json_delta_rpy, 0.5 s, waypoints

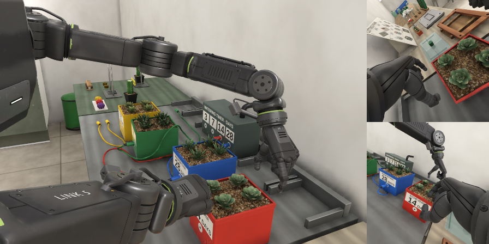R 462 -15 963, -2 52 -86, 76 56 32, 11, tips 14 23 91, 15 56 91, 5 37 63, -8 34 55, -18 33 50. L 633 112 949, -13 5 -99, -46 88 10, 45, tips 13 0 101, 12 -79 102, 5 -36 63, -8 -34 55, -18 -33 50. Base. Camera 492 -432 1300, -8 92 -38, 100 9 1

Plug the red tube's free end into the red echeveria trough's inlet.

{"right": {"position": {"x": -86.2, "y": 100.2, "z": -43.7}, "rotation": {"roll": -5.8, "pitch": 9.4, "yaw": 35.3}, "thumb": {"thumb_x": 0.2, "thumb_y": -0.5, "thumb_z": -0.1}, "index": {"index_x": 0.0, "index_y": -0.1, "index_z": 0.0}, "middle": {"middle_x": 0.2, "middle_y": 0.0, "middle_z": 0.4}, "ring": {"ring_x": 0.0, "ring_y": 0.1, "ring_z": -0.5}, "little": {"little_x": 0.2, "little_y": -0.1, "little_z": -0.2}}, "left": {"position": {"x": -0.4, "y": 0.9, "z": 0.0}, "grip": 0.55, "thumb": {"thumb_x": -0.1, "thumb_y": -0.5, "thumb_z": -0.7}, "index": {"index_x": 0.0, "index_y": 0.1, "index_z": 0.0}, "middle": {"middle_x": 0.0, "middle_y": -0.1, "middle_z": -0.2}, "ring": {"ring_x": 0.0, "ring_y": 0.0, "ring_z": 0.2}, "little": {"little_x": 0.3, "little_y": 0.0, "little_z": 0.0}}}
